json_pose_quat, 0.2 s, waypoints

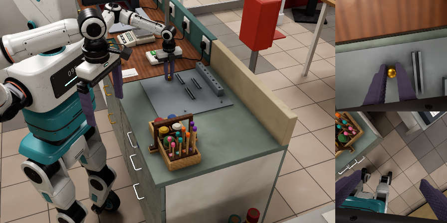R 410 -158 422, 0 0 -100, 0 -100 0, 128. L 243 586 26, 0 0 -100, 68 73 0, 19. Base. Camera 905 -733 1024, -35 68 -64, 89 45 -1
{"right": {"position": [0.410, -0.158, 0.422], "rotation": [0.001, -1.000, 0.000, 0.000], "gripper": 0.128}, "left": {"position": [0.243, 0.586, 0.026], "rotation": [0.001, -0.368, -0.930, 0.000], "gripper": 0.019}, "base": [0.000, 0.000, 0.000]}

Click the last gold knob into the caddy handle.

{"left": {"position": [0.245, 0.579, 0.043], "rotation": [0.001, -0.358, -0.934, 0.000], "gripper": 0.000}}
